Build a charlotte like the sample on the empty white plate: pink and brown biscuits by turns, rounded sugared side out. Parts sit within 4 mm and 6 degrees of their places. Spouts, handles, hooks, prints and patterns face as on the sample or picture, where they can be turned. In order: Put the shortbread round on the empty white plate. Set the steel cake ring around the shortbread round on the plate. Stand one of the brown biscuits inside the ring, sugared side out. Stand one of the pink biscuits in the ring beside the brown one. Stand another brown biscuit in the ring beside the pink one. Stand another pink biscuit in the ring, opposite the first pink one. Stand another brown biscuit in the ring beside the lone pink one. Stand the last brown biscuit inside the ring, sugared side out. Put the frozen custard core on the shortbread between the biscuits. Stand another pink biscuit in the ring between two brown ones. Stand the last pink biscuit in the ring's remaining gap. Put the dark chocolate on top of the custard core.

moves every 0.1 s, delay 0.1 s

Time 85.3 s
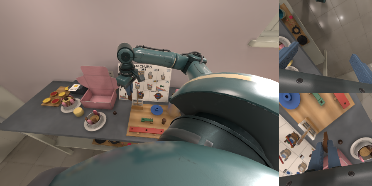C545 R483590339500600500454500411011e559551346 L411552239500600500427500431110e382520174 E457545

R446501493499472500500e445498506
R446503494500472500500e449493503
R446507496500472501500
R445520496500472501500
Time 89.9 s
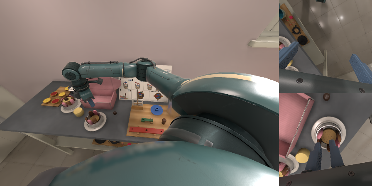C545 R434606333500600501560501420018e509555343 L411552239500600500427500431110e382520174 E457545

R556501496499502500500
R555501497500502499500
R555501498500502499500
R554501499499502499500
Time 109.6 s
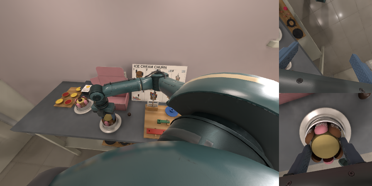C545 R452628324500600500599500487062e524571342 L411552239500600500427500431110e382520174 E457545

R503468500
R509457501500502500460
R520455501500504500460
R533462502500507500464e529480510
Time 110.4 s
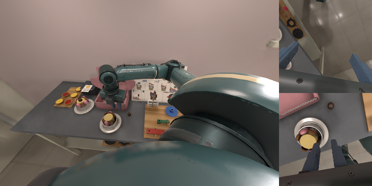C545 R472605325500600501597500474020e543560347 L411552239500600500427500431110e382520174 E457545

R554501506500511500500
R553500506500511499500
R553500507500510499500
R553500508500510500500
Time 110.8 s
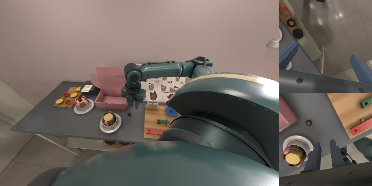C545 R495605328500600500591500459020e569553342 L411552239500600500427500431110e382520174 E457545

R553500509500511500500
R552500511500511499500
R552500512500510499500
R552500513500510500500
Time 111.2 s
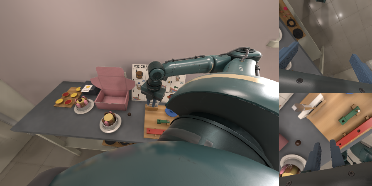C545 R518605332500600500583500445020e592538327 L411552239500600500427500431110e382520174 E457545

R553500513500511500500e527467455
R552499515500511499500e520474459
R550499517500510500500e513478464
R550500518500510500500e510482468
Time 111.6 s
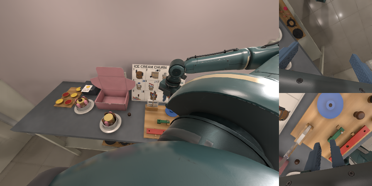C545 R541605338500600500573500432020e605523308 L411552239500600500427500431110e381520174 E457545

R550500518500511500500e507487473
R550500519500511499500e505492480
R549499521500510499500
R548499522500510500500
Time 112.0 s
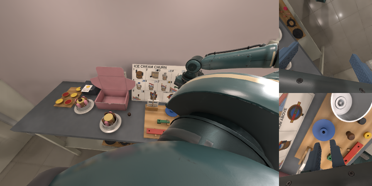C545 R563605346500600500561500421020e608517296 L411552239500600500427500431110e382520174 E457545

R548500523500511500500
R547502523500511500500
R547506524500510499500
R547514525500510499500
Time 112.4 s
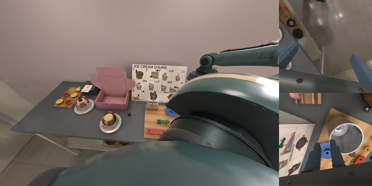C545 R584605356499600500548500412020e609517294 L411552239500600500427500431110e382520174 E457545

R546524525500511500500
R545528525500510500500
R539521522501508499500
R530512517501507499500
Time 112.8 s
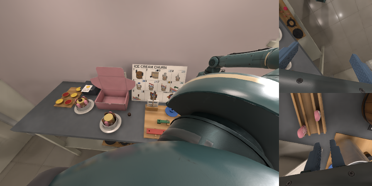C545 R605614367499600499533500406020e608523302 L411552239500600500427500431110e382520174 E457545

R518505510
R508501505500502500500
hold
hold
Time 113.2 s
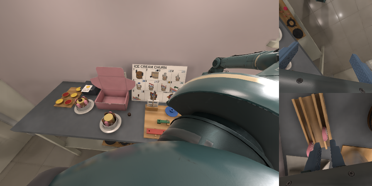C545 R614617372500600500527500404020e606527307 L411552239500600500427500431110e382520174 E457545

hold
hold
R501504500
R501508500
R500513501500501499500
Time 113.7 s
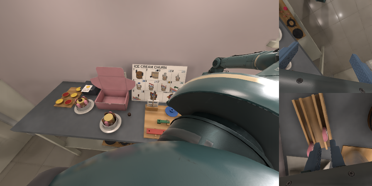C545 R614618373500600500526500404020e606528307 L411552239500600500427500431110e382520174 E457545

R500516500
R500516500500500500500
R500513500
R500509500
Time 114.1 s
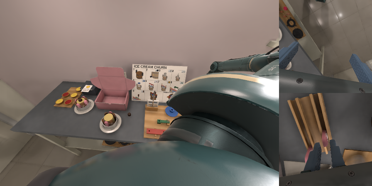C545 R614624373500600500526500403020e605530309 L411552239500600500427500431110e382520174 E457545

R500505500
hold
hold
R500500500500500500488
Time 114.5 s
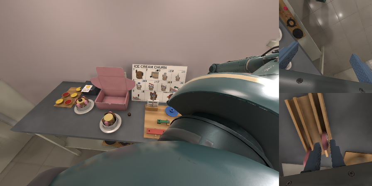C545 R614627372500600500526500403020e605531311 L411552239500600500427500431110e382520174 E457545

hold
hold
hold
hold
